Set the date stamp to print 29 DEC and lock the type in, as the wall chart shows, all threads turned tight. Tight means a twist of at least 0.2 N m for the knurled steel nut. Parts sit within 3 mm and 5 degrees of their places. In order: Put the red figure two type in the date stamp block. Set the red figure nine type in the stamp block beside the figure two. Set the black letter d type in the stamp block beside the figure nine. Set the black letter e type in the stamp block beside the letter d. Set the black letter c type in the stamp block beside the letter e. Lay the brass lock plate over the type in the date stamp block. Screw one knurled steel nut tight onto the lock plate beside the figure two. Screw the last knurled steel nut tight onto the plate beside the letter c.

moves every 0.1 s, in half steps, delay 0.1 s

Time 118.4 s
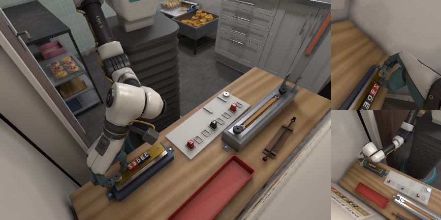C547 R456618301500600501439501421032t515523624i524571625m506570625r490542558l478541552e447595393

R500498502498382500500i500499500r500498504
R500496500500380500500t500501500l501499504
R500496500500382500500l500500502
R502496500500384498500r500500502
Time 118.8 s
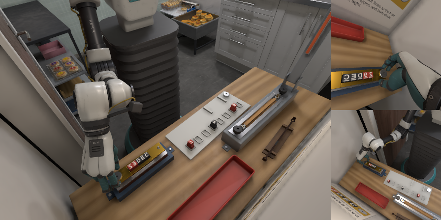C547 R455618301499600500518500402032t515523624i524570625m506570625r490539563l479539558e429600395

R502498502502386498500l500500501
R500498502502386498500r500501501
R500498502502412498500r500501501
R500496502500454498500
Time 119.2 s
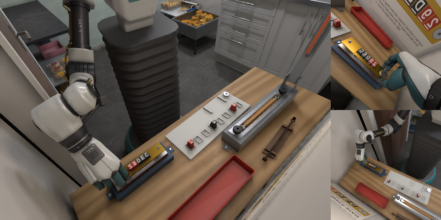C547 R456619301499600500584501445031t515524624i524570625m506570625r490539565l478539559e415592386

hold
R501496504
hold
Rt500505500i500495500m500495500
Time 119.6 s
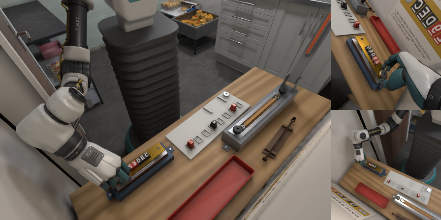C547 R456619301500600499593500464031t515524624i524570625m506570625r490540566l478539560e414589382

hold
Rt500505500i500495500
Rt500504500i500495500m500495500
Rt500499500i499499500
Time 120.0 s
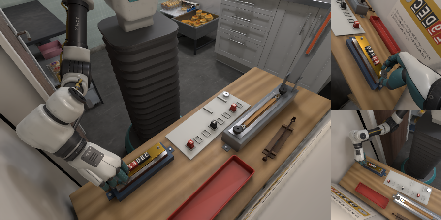C547 R456619300500600500593500463022t515528625i524565626m506565625r490540566l478539560e414589382

Rt500502499i499498499m500499499
Rt501508498i499496499m500498499r500500499l500500499
Rt501514496i499494498m500496497r500500497l501500497
R500496502500508500500t501511498i499495499m500496499
R500496502500544500500r500500497
R501496504500584500500i499494499m500496499r500500497l501501497
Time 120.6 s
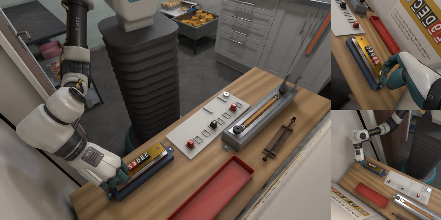C547 R456619301500600500592500461020t515529624i524565625m506564625r490540563l479539557e414589382

R501496504500608500500t501510497i499494498m500495498
R501496504500612500500t502512497i499492498m500494498r500500497
R501498504500616502500t502513496m500493497r500500497l500500498
R501496504500618502500l500500498
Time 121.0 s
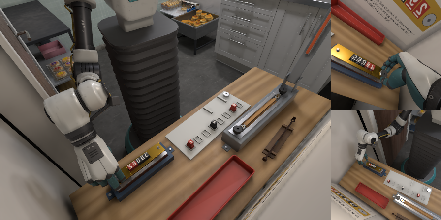C547 R456619301500600501549500413019t514530624i524565625m506565625r490540560l479540555e420598392

R501496504500618502500r500501498l500500498
R501496504500620502500
R501496504500618502500
R503496504500620502500r499501499l500501499
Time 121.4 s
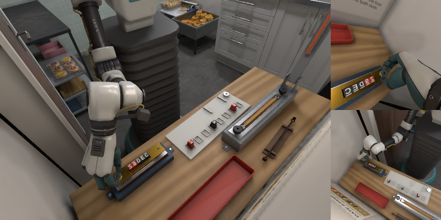C547 R456619301501600501469501405019t515530624i524565626m506564625r491541558l479540552e440598396

R503496504500620502500
R501496504500618502500
R501494504500582502500r500501499l500501499
R501494504500538502500
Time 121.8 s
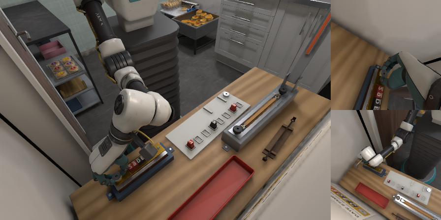C547 R456619301501600500409501458019t515530624i524565626m506564625r490541557l479541552e453587386

hold
hold
hold
Rt502510497i499494498m500495498r500501500
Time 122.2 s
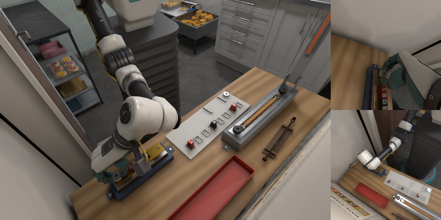C547 R456619301500600500403500474019t515530624i524564626m506564625r490542556l478542551e455583383

R500494502500490500500t501504499i500498499m500498499
R500494502500452500500t500499500i500501500m500501500r500499500
R498492502500412498500t499497500i500503500m500503500r500499500
R497492505500390498500t499495500i500505500m500505500
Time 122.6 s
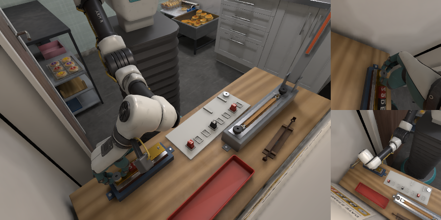C547 R456619301500600501408500462021t516529624i525566626m506565625r490543556l478542551e454586386

R498494502498382500500
R500498502498380500500m500502500r500500501l500499501
R500498500498380500500i499501500m500501500r500498503
R500496500500380500500i499500500r500499506l501498505
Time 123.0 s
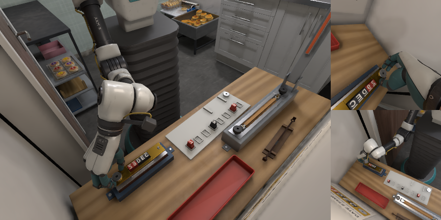C547 R456618301500600500453500412030t515525624i525570626m506569625r490542556l478542551e442598395

R500496502500380500500r500499504l500499504
R502496502500384498500r500500503l500499503
R502498502500386498500r500500502l501498503
R502498500500386498500l501499503
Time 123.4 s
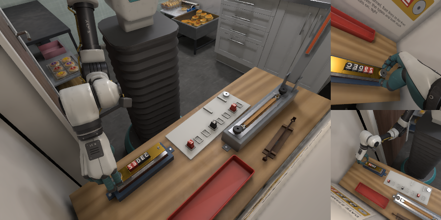C547 R455618301499600500543501410031t515524624i524570626m506570625r490540561l478540555e423598393

R500498502502390498500r500500502
R500498502502422498500r500500502
R502496502502464498500r500500502l500500501
Rr500500502l500500501
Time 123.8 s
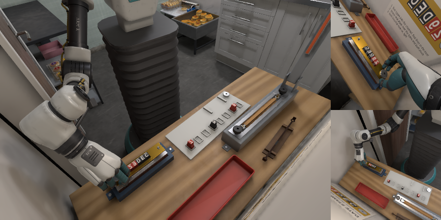C547 R456619300499600499592500460031t515524624i524570626m506570625r490540564l479539558e414590383

hold
hold
hold
Rt500503500i500496500m500497500
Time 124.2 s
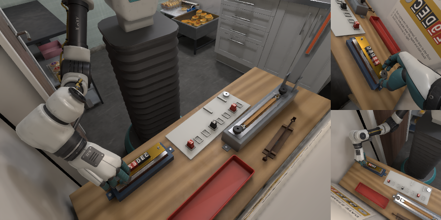C547 R456619301500600500593500463031t515524624i524570626m506570625r490540566l479539559e414589382

R500496502t500505500i500494500m500496500
R500496502m500496500
Rt500504500i500494500m500496500
Rt500501500i500499500m500496500
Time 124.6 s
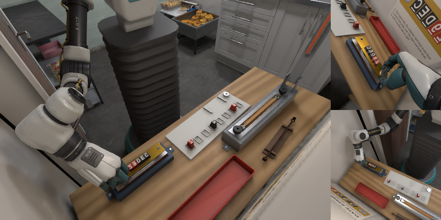C547 R456619300500600500593500463022t515528624i524565626m506565625r490540566l479539559e414589382

Ri500498499m500501500
Rt501505499i499496499m500499499
Rt501511497i499493498m500496498r500500497l500501498
R500498502500502500500t501512496i499493498m500494498l501500497
R500498502500536500500t501512497i499492498l501501497
R501498504500578500500r500500497l501501497
R499496504498606500500t501512497
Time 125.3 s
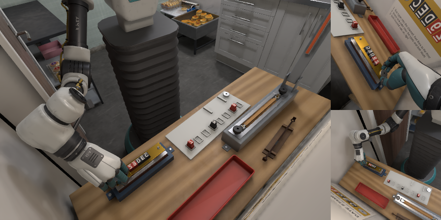C547 R456619300500600501589500455020t515530624i524564625m506564625r490540563l479539557e414590383

R501496504498614502500t502513496m499494498r500500497l500500498
R501498504500614502500i498491498r500500497l500500498
R501498504500614502500l500500498
R501496504500614502500m500494498r499501497l500501498
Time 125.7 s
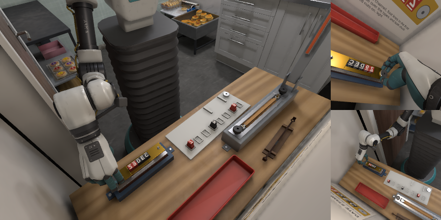C547 R456619301500600500534500406019t515530624i524564626m506565625r491540560l479540554e424599394

R501496504500616502500
R501498504500614502500
R501498504500614502500i498491497r500501499l500501499
R501496504500614502500
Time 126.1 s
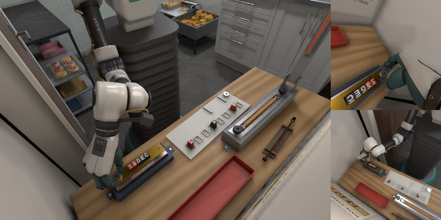C547 R456619301501600500456501410019t515530624i524564626m506564625r490541557l479541552e443597395

R501496504500614502500
R501496504500606502500r500501499
R501496504500600500500
R501496504500578500500
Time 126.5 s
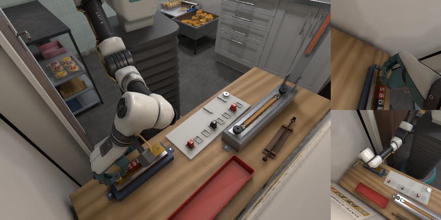C547 R456619301500600500406500467019t515530624i524564626m506564625r490542556l478542551e454585385

R499494504500544500500
hold
R501496506500502500500t500513496r500501500
hold
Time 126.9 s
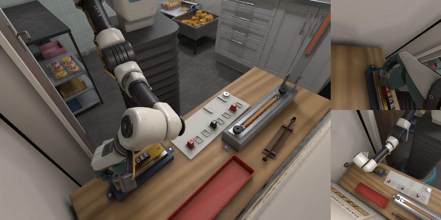C547 R456619301500600500400500503019t515530624i524564626m506564625r490542556l478542551e457575377

hold
R503496504t500511498i499493498m500496499
R503494504500492500500t500504499i500497499m500499499
R500494502500460500500t500499500i500501500m500501500
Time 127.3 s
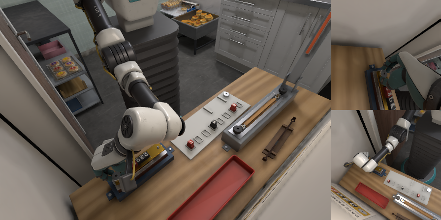C547 R456619301500600500400500503020t515530624i524564626m506564625r490543556l478542551e458574377

R500494502500428498500t500497500i500503500m500503500
R499494504500404500500t500496500i499504500m500505500
R499494504498394500500m500504500
R498496502498388500500t500498500i500504500r500499501l500499501
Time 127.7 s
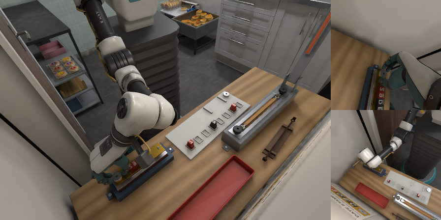C547 R456618301500600501412500453027t516526624i524568626m506568625r490543556l478542551e454586385

R498496500500388500500i500502500r500500503l500500503
R500498502500386500500r500499504l500499503
R500498502498386500500t499499500m500501500r500499503l501498506
R500496502498386500500r500497504
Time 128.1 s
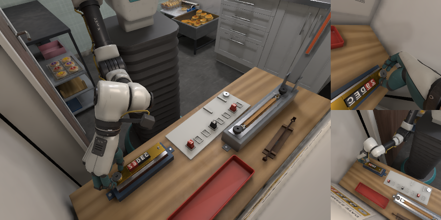C547 R456618301500600501471501404030t516525624i523570626m506569625r490542559l478541554e442597395

R500496502500386500500r500498504l500500503
R500496502500384500500l500500502
R500498500502386498500r500500502l500500502
R500498500502386498500r500500502
